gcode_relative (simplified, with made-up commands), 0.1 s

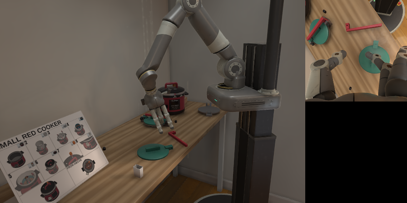R 449 -21 176, -21 -35 -91, -24 92 -30, 56, tips 0 -41 175, 30 123 159, 0 38 178, -30 125 157. Base. Camera 553 1142 607, -6 -96 -28, -100 8 -5

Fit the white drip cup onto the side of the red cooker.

G91 G1 X11.0 Y25.7 Z-7.0 A0.9 B2.3 C5.4 S55.7
